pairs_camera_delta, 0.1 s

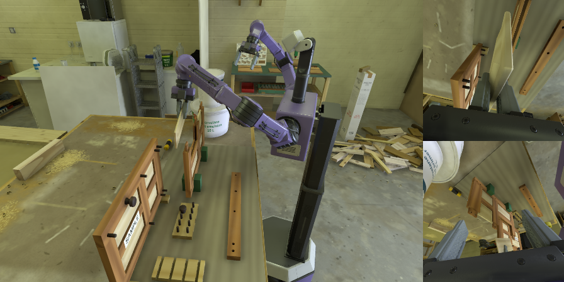R 181 -427 1413, -33 93 14, 82 36 -44, 94. L -130 -112 1097, -11 95 30, 99 12 -3, 17. Base. Camera 866, 0 -86 -51

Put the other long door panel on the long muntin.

R: position x=+0 y=+0 z=+0 rotation rx=-0.1 ry=+0.0 rz=+0.0 grip=+1 | L: position x=+32 y=-36 z=+28 rotation rx=-8.1 ry=+2.0 rz=-2.3 grip=-17 | base forward=+0 left=+0 turn_left=+0.0
